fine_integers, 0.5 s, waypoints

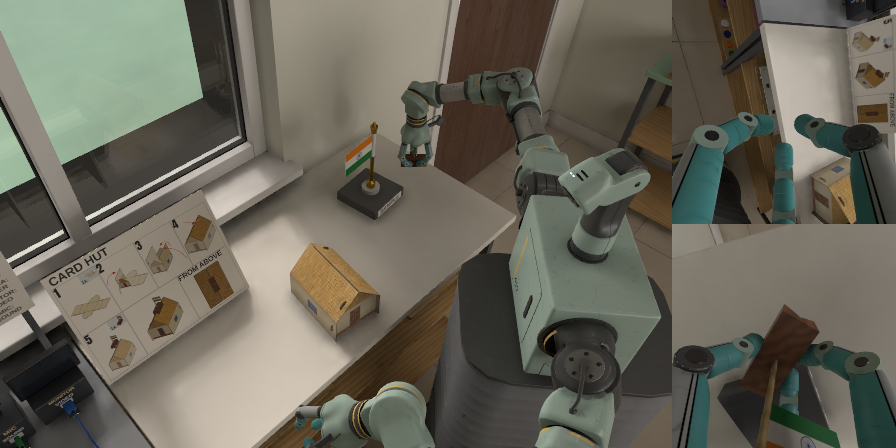R 296 -690 95, -5 -4 -100, -11 99 -4, 28, tips 0 -29 147, 13 14 144, -13 14 144. L 488 267 242, 62 -17 -77, 74 -20 64, 22, tips 0 19 147, 16 -9 146, -17 -10 147. Base. Camera 393 704 1239, 7 -69 -72, -99 -10 0
29608,-68996,9538,1718,-30862,652,2832,0,-2865,14735,1322,1363,14358,-1308,1356,14381,48760,26742,24170,20132,15365,5561,2241,0,1941,14689,1619,-916,14630,-1693,-987,14694,0,0,0

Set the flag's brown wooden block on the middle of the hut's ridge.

30786,-56980,17581,11121,-29121,379,1299,0,-1020,14046,645,437,13871,-697,339,13903,48800,26754,24135,20129,15364,5551,2253,0,1908,14621,1620,-892,14620,-1737,-981,14678,2,-6,3
